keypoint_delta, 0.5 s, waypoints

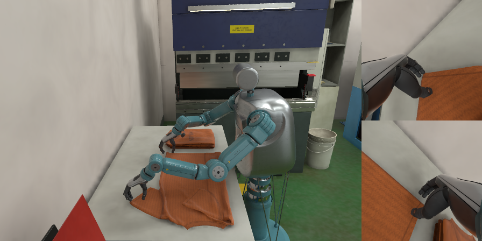R -106 779 1551, 0 100 0, -100 0 5, 46, tips 15 16 124, 21 77 126, 4 77 126. L -233 779 1068, 0 100 0, 100 0 -5, 44, tips 15 -17 124, 21 -76 125, 4 -76 126. Base. Camera 811, -1 34 94, 100 3 0

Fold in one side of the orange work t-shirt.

R500519500504500500495499500t500500500i500500500m500500500 L500518500504500500495500500t500500500i500500500m500500500 B500500500
